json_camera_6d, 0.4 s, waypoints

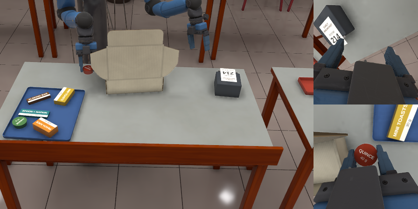R -323 -168 1640, 1 94 34, -98 7 -17, 47. L 215 -289 1756, 17 90 40, -62 -21 75, 94. Base. Camera 1045, 5 -77 -63
{"right": {"position": [-0.323, -0.168, 1.640], "rotation": [0.179, 0.333, -0.926, -0.984, 0.069, -0.166], "gripper": 0.047}, "left": {"position": [0.215, -0.289, 1.756], "rotation": [-0.765, 0.374, -0.525, -0.622, -0.214, 0.753], "gripper": 0.094}, "base": [0.000, 0.000, 0.000]}

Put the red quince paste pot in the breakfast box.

{"right": {"position": [-0.177, -0.179, 1.670], "rotation": [0.170, 0.338, -0.926, -0.985, 0.062, -0.158], "gripper": 0.045}, "left": {"position": [0.215, -0.288, 1.756], "rotation": [-0.765, 0.374, -0.525, -0.622, -0.215, 0.753], "gripper": 0.094}, "base": [0.000, 0.000, 0.000]}
